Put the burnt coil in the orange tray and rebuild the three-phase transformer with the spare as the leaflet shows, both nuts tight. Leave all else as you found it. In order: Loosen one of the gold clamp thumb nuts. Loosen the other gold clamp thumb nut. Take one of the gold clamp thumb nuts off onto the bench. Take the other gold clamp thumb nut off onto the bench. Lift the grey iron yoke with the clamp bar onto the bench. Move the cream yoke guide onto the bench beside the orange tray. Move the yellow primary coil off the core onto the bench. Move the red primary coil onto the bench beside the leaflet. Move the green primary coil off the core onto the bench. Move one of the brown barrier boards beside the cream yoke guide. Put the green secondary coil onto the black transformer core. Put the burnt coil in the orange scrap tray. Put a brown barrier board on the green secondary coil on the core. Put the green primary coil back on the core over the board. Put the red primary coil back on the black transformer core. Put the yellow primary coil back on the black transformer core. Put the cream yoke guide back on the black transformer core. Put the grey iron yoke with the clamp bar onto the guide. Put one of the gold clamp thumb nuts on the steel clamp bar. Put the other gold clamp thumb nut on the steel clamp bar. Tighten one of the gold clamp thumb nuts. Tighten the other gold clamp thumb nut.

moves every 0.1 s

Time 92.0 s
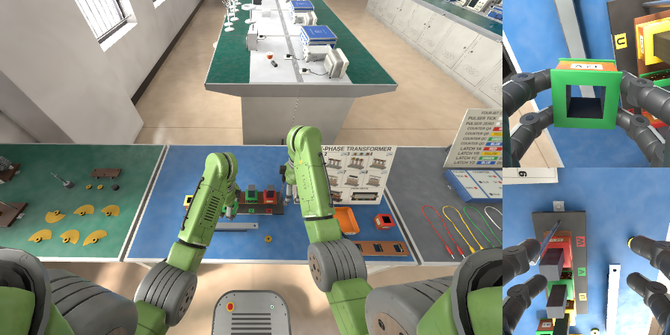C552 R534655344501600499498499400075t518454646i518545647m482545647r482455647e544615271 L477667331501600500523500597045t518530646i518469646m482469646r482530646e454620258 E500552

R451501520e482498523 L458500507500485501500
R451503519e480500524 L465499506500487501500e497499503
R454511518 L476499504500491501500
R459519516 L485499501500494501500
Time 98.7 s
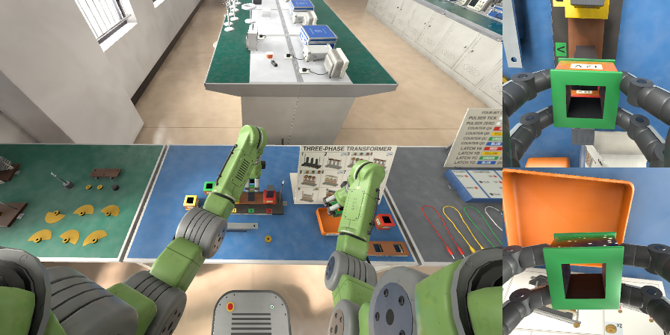C552 R592687335499600500401499489045t518468633i518529630m482530630r482469631e559635266 L500667358500600500501500600045t518530646i518469646m482469646r482530646e469615288 E500552

R521524494501510499500
R513516495501507499500
R507509497500504499500
R504505498500502499500
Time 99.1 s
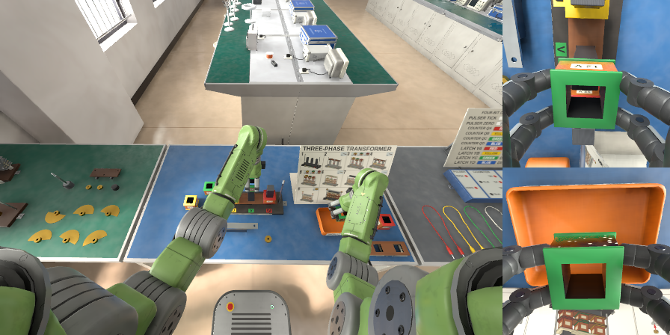C552 R598694334499600500400499498045t518468633i518529630m482530630r482469631e561637266 L500667358500600500501500600045t518530646i518469646m482469646r482530646e469615288 E500552

R502502499
hold
hold
R499498498
hold
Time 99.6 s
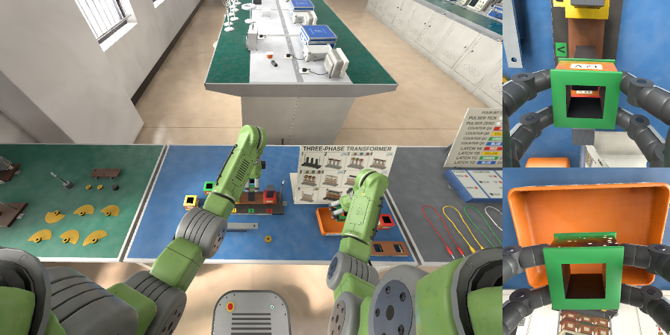C552 R599695334500600500400500498045t518468633i518529630m482530630r482469631e561637266 L500667358500600500501500600045t518530646i518469646m482469646r482530646e469615288 E500552

hold
hold
R498499499 L498498499
R497498499 L497498499
hold
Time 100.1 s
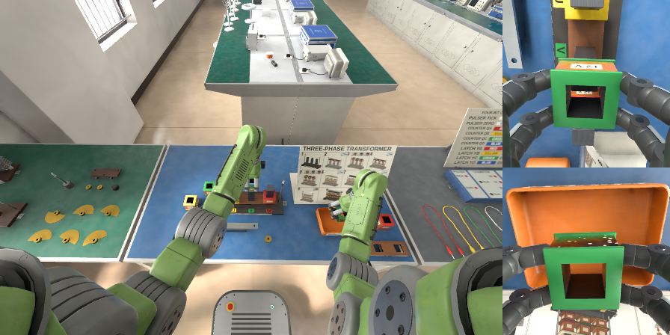C552 R598695334500600500400500498045t518468633i518529630m482530630r482469631e561637266 L500667359500600500501500600045t518530646i518469646m482469646r482530646e469615288 E500552

L498499498
hold
hold
R497510498 L499499498
R496521498 L499501498499500500500
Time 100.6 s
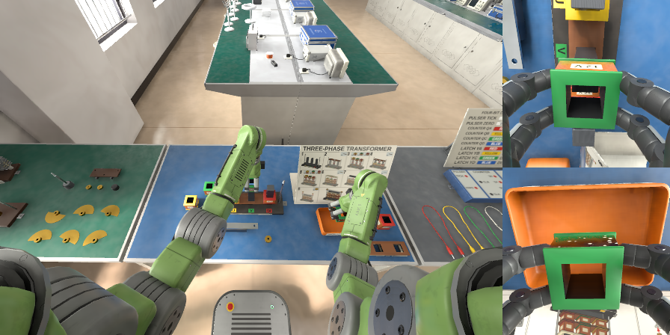C552 R598696334500600500400500498045t518468633i518529630m482530630r482469631e561637266 L500667358500600500501500600045t518530646i518469646m482469646r482530646e469615288 E500552

R496526498 L499504499
R498524499 L499506499
R499518499500500499500 L499506499
R499511498 L499505499
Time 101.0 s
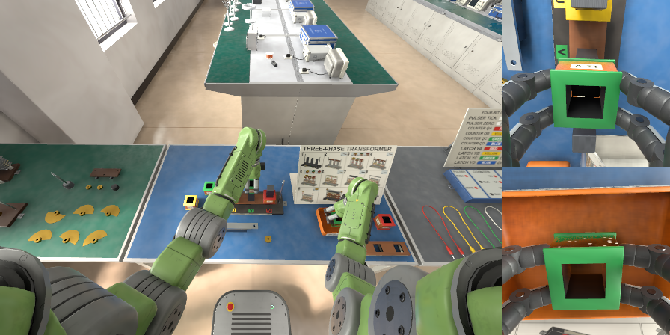C552 R597707333500600499400500498045t518468633i518529630m482530630r482469631e560639266 L500670358500600499501501600045t518530646i518469646m482469646r482530646e469616288 E500552

R499506499
R499503499t500510496i500486495m500487496r500516494
Rt500503499i500495499m500495499r500506499
Rt500499501i500500501m500499500r500500501
